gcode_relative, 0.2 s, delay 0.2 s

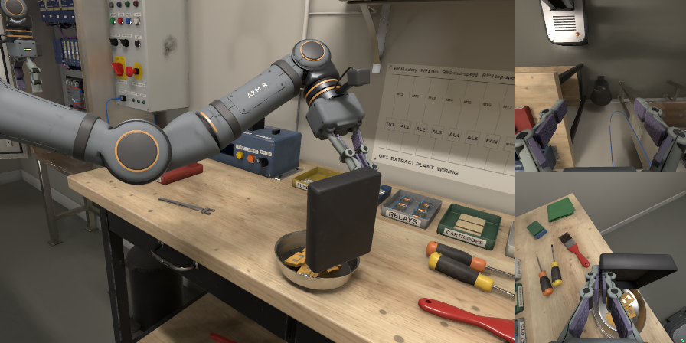R 488 -684 196, -25 -68 -69, -88 46 -14, 2. L 402 336 220, 0 0 -100, 0 100 0, 106. Camera -7 -849 382, 75 57 -34, 62 -78 5

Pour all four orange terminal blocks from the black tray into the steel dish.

T1 G91 G1 X-24.7 Y-15.3 Z-8.4 A10.4 B-6.4 C-6.4 S0.0
T2 G91 G1 X0.0 Y-0.4 Z0.1
